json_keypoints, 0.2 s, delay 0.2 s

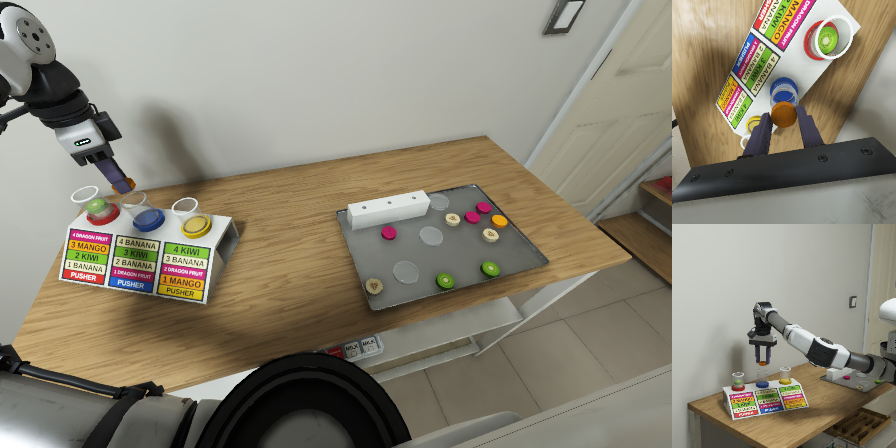R 720 265 191, 0 0 -100, 91 41 0, 35. Base. Head -15 49. Camera 245 -20 507, 63 -17 -75, -26 -97 0
{"arm": {"points": [719.6, 265.5, 310.9, 695.0, 254.1, 190.8, 744.9, 276.4, 190.9]}, "base": [0.0, 0.0, 0.000], "head": [-0.265, 0.853]}

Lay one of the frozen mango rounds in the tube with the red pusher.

{"arm": {"points": [757.9, 351.9, 304.1, 735.0, 341.8, 183.9, 782.5, 363.0, 184.3]}}
